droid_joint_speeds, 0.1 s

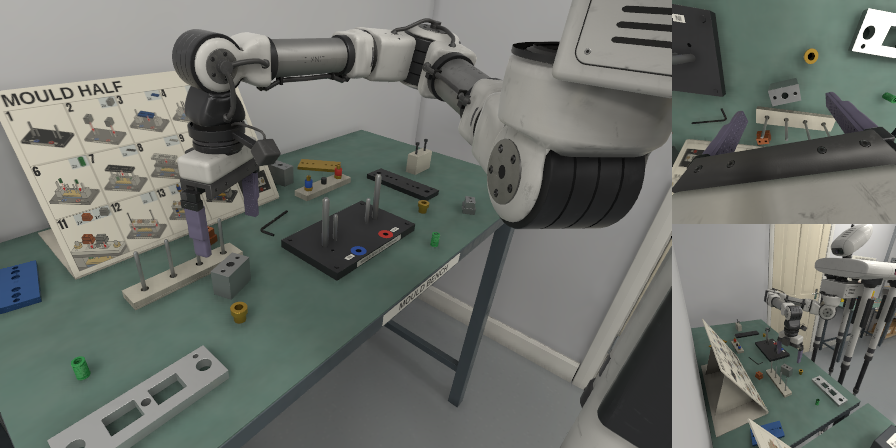R joints 40 97 -83 125 -80 92 -118, 597 153 113, -1 -1 -100, -40 91 0, 110. Torso joints 674. Base. Camera 138 403 418, 60 -62 -51, -70 -71 4

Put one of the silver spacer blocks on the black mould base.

[-0.02, -0.12, -0.26, -0.01, -0.25, -0.14, -0.02, 0.00, 0.000, 0.000, 0.000, 0.00]
